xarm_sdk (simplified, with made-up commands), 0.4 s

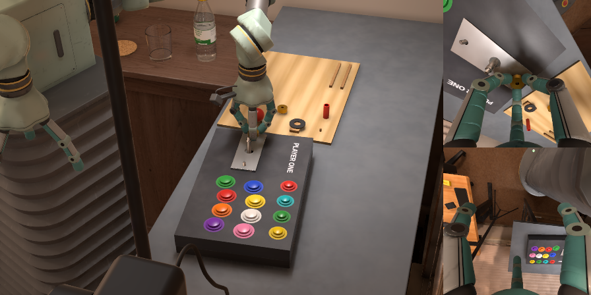R 305 -168 274, 0 0 -100, 0 100 0, 142, tips 0 -82 147, 71 41 147, -71 41 147. L 382 336 81, 0 0 -100, -99 -15 0, 19, tips 0 18 147, 15 -9 146, -15 -9 146. Base. Camera 1208 -625 1022, -55 57 -61, 74 67 -5
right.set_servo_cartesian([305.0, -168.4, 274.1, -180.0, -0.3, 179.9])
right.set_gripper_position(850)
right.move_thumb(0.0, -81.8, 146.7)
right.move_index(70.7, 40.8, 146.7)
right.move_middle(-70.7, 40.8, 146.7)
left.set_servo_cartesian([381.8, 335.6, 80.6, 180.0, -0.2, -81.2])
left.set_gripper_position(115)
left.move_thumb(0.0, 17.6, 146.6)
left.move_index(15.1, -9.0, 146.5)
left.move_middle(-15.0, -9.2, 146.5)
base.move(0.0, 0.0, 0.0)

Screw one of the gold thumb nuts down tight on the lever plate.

right.set_servo_cartesian([305.0, -168.5, 274.1, -179.9, -0.2, 179.9])
left.set_servo_cartesian([381.6, 334.8, 86.3, 179.8, -0.2, -69.7])
left.set_gripper_position(121)
left.move_thumb(0.0, 18.9, 147.0)
left.move_index(16.2, -10.0, 146.6)
left.move_middle(-16.1, -10.3, 146.6)
